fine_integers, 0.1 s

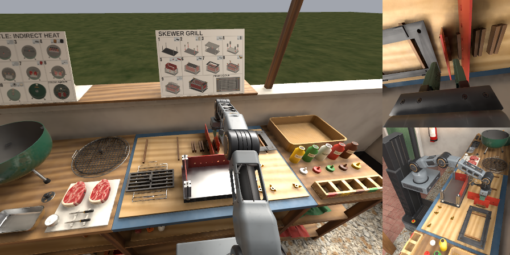R 679 -62 123, -1 0 -100, -1 100 0, 30. Base. Camera 25 159 718, 77 -7 -63, -9 -100 0
67901,-6173,12320,193,-31310,-68,3013,0,0,0

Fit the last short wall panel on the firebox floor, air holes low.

67950,-6137,11775,194,-31364,-54,3013,3,0,1
